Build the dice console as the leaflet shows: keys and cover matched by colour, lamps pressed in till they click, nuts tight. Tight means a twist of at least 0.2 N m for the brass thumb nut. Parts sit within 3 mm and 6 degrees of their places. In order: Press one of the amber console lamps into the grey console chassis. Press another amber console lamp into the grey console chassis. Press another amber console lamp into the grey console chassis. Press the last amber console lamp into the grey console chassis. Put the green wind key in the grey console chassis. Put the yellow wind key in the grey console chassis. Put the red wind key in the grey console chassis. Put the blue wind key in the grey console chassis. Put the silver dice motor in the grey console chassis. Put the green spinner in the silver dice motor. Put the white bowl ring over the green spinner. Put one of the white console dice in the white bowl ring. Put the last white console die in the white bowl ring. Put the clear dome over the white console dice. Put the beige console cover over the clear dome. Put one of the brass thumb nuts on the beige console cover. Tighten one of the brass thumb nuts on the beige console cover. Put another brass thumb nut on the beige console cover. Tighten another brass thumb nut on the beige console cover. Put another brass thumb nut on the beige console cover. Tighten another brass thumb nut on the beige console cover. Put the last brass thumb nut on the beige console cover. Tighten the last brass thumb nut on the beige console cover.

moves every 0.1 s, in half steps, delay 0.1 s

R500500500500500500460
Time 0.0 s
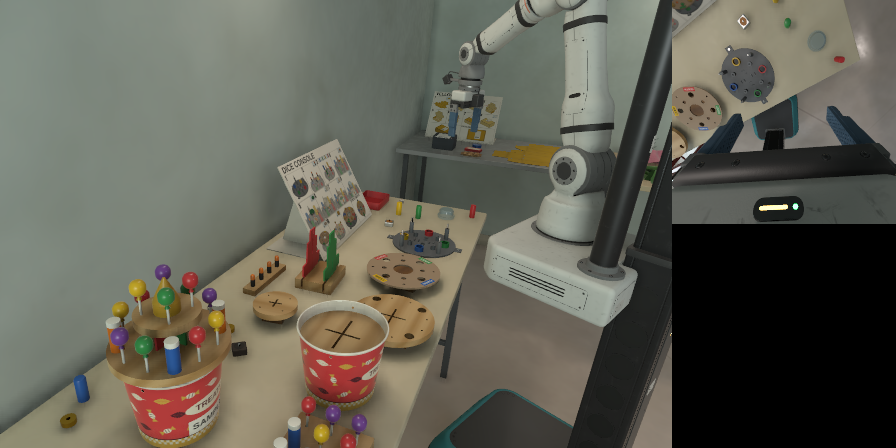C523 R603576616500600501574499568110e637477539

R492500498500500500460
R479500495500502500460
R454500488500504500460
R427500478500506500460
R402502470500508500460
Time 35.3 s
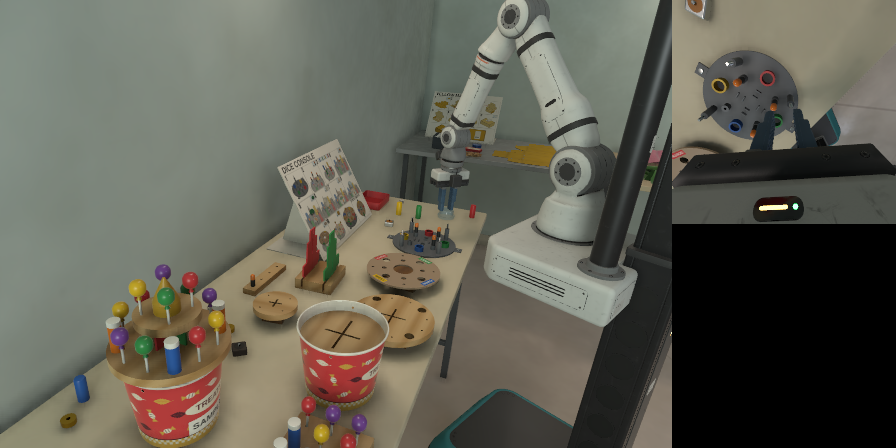C523 R595635605500600500594500534024e616494566

R548504587500486500500
R536510568502490498500
R521516542502494498500
R510516521
R505508507
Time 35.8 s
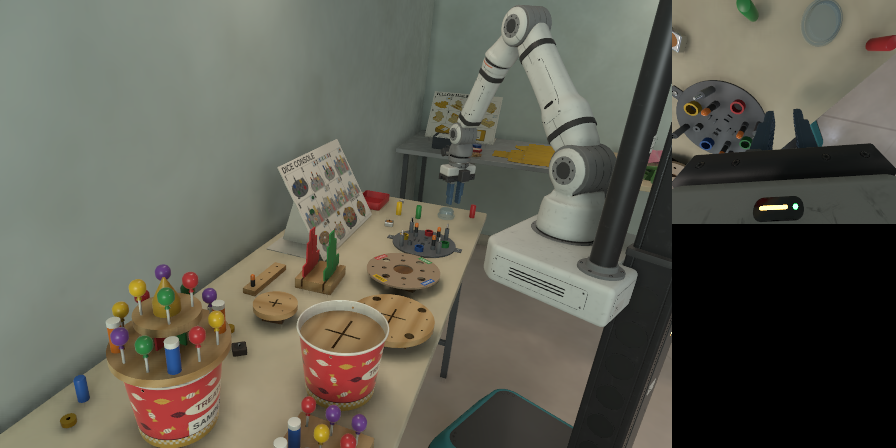C523 R605637622500600500591500542024e623499576

hold
hold
hold
B499500502
B496500510
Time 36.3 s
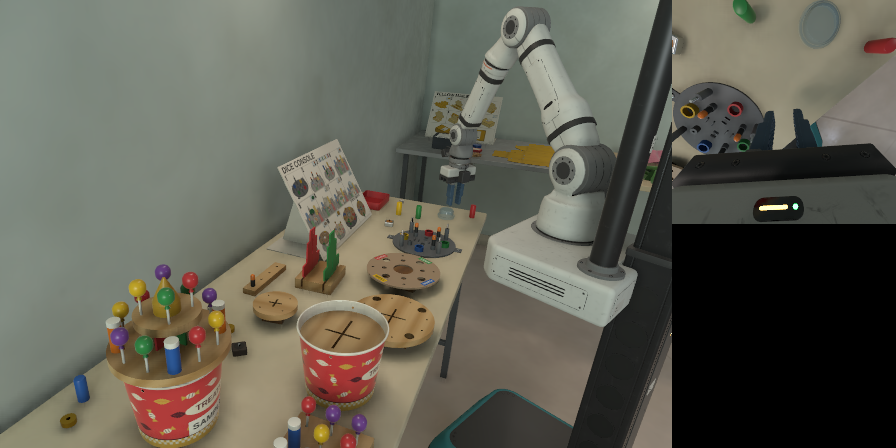C523 R605637623500600501591500542024e623500577

B491500524
B485500542
R498500498 B480500558
R496500499500498500500 B476500574
B473500590
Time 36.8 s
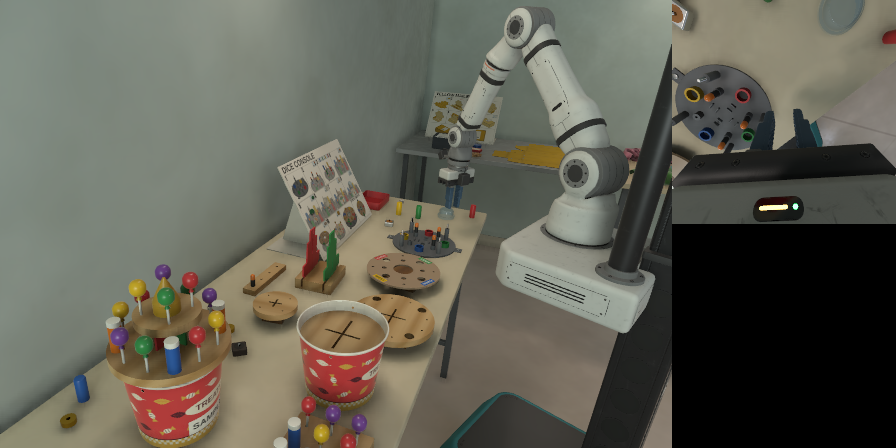C523 R601637614500600501587500550024e623500571

R500498498 B470500600
R500500498 B469501609
B469501617
B471501621
R500500500 B473501623
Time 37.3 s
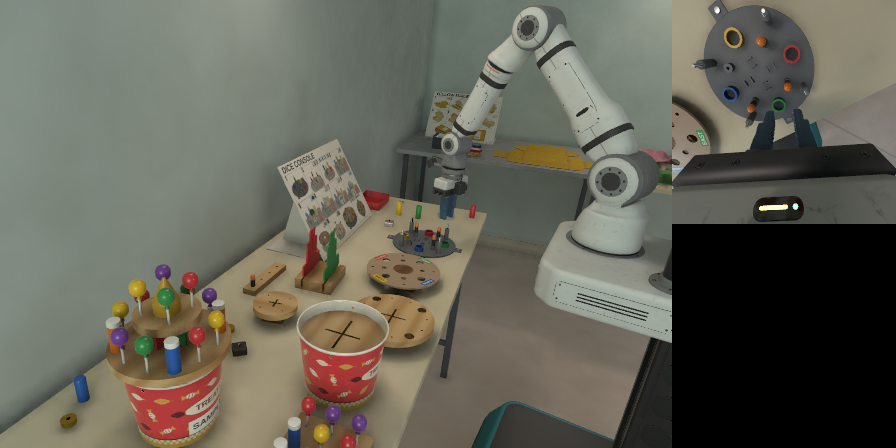C523 R591637589500600500573500568024e622500553

B476502617
B479502605
B484504589
R500500502 B489504571
R500500502 B495505550
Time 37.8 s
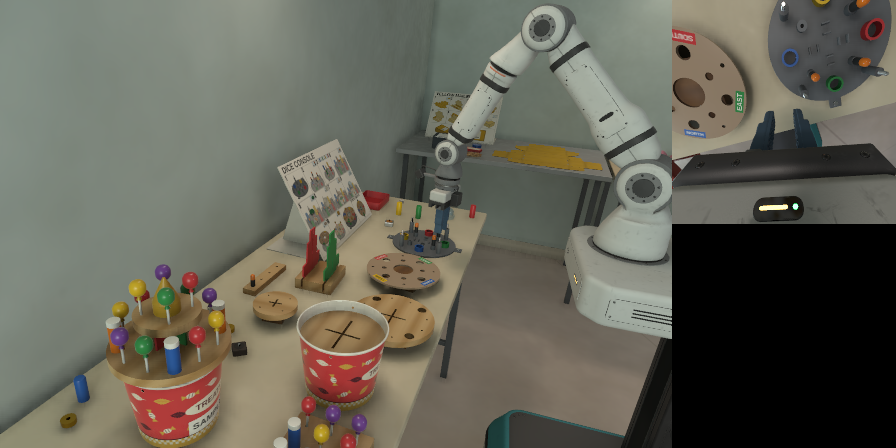C523 R581637563500600500556500583024e620500534

R501500504 B501505536
B508505534
B516506539
B525507546
R498502500 B532507551
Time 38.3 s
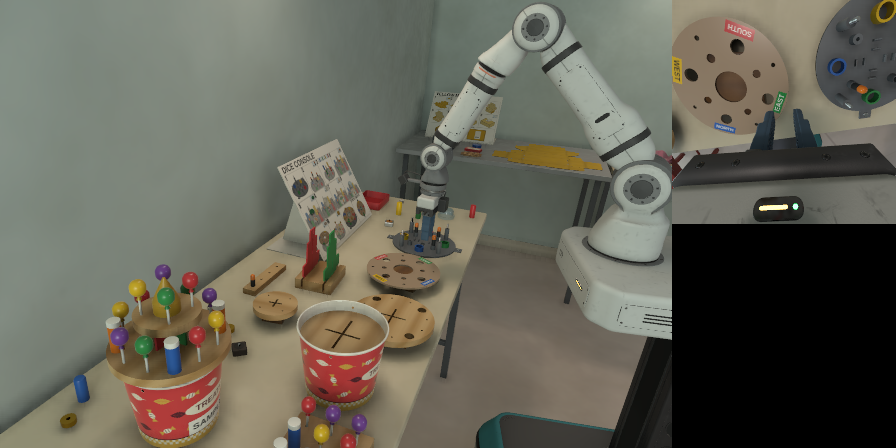C523 R567637549499600500544500590024e611500526

B537507558
B542508566
R498500498 B546510573
B547510580
B546512581
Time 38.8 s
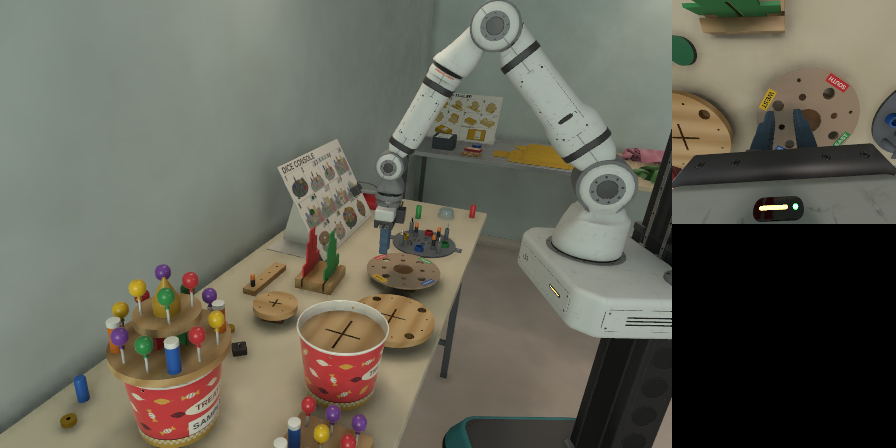C523 R534638525500600500524500597024e584500512

B543515576
B539516569
B532519559
B526522541
B520524523
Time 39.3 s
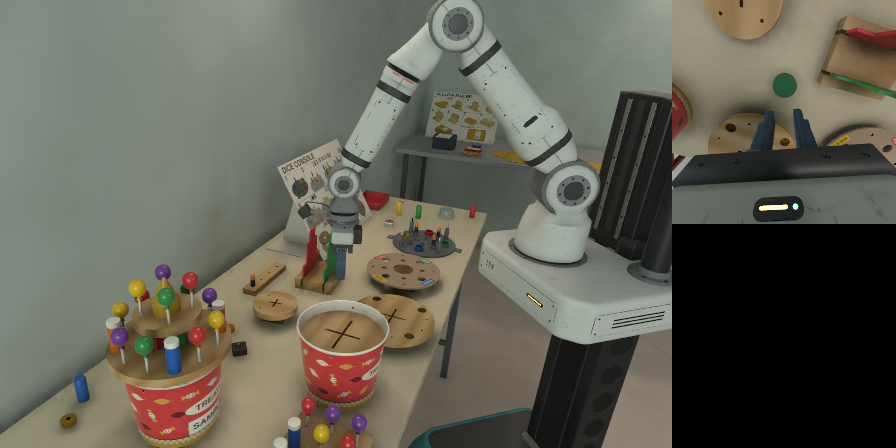C523 R507637490500600500497500600024e557500490

B512526509
R502498502
R503498503500502500500
hold
hold
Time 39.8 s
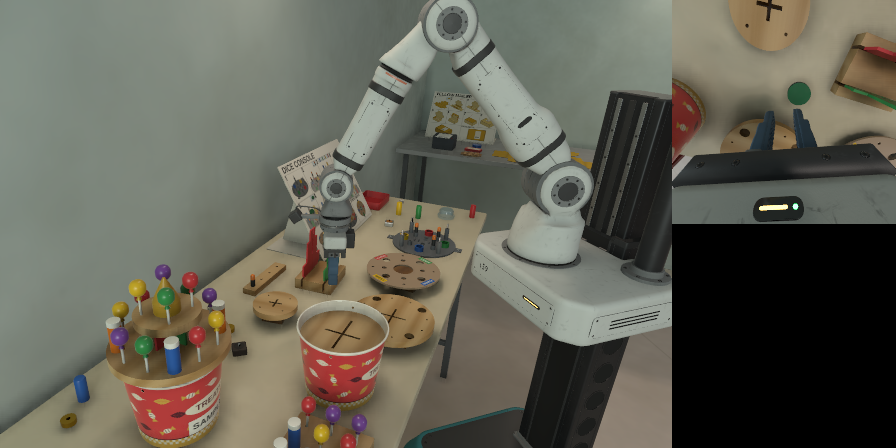C523 R504637486500600500495500600024e552500485

hold
hold
R490498506 B500500500
R478496516500502500500
R461490528500504500500
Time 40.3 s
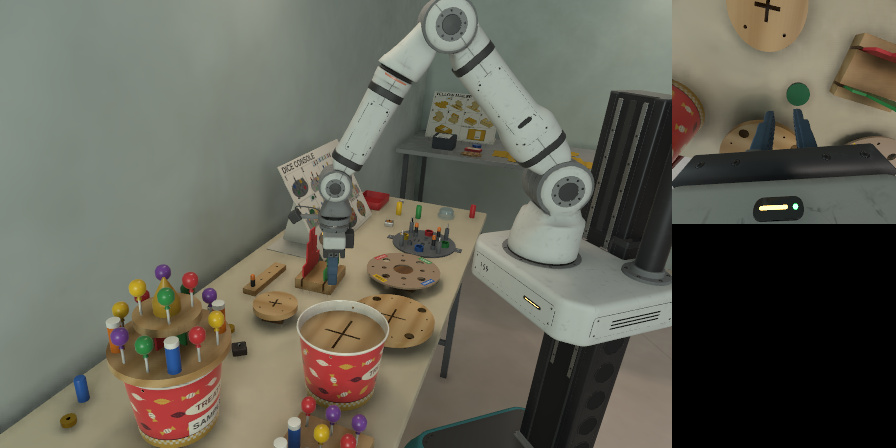C523 R503637487500600500495500600024e553500486

R435490543500508500500
R414490554500510500500
R406486563500510500500
R402488564500510500500
R397496565500510500500
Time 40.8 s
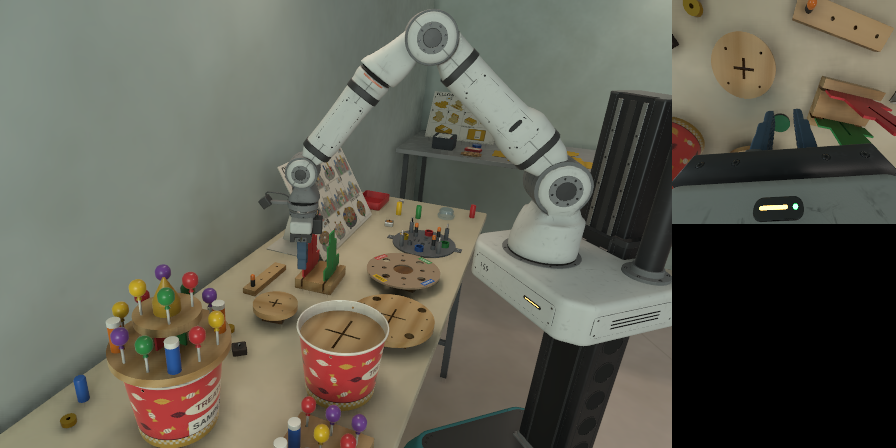C523 R483634500500600500503500600024e547506492

R399502566500510502500
R404510562500510502500
R418528553502510502500
R438542539
R464540523502504500500
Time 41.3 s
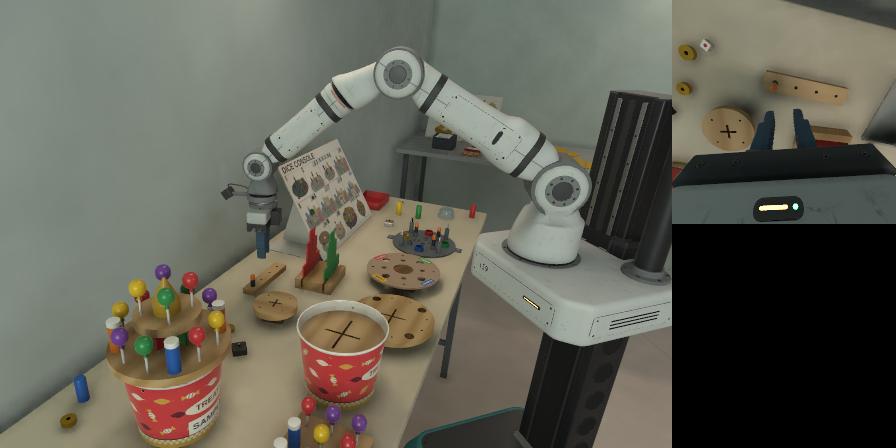C523 R459638516500600500512500599024e535523501

R486530509
R496516501500500502500
hold
hold
hold
hold
